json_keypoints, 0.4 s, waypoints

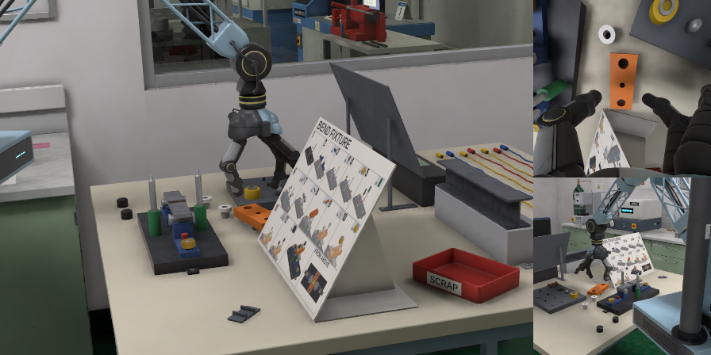R 738 118 102, 0 0 -100, 81 59 0, 70, tips 0 -48 176, 30 125 157, 0 45 178, -30 124 157. Base. Camera 1009 -1709 642, -13 95 -27, 99 12 -4
{"arm": {"points": [738.3, 117.8, 222.5, 702.2, 91.4, 102.5, 774.7, 144.1, 102.5], "thumb": [0.0, -47.6, 175.9], "index": [30.3, 124.8, 156.7], "middle": [0.0, 45.4, 178.0], "ring": [-30.3, 124.5, 157.1]}, "base": [0.0, 0.0, 0.000]}

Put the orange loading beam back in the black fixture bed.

{"arm": {"points": [738.3, 117.3, 171.8, 701.9, 90.7, 51.8, 775.1, 143.8, 51.9], "thumb": [0.0, -48.1, 176.0], "middle": [0.0, 46.0, 178.1], "ring": [-30.3, 124.2, 157.2]}}
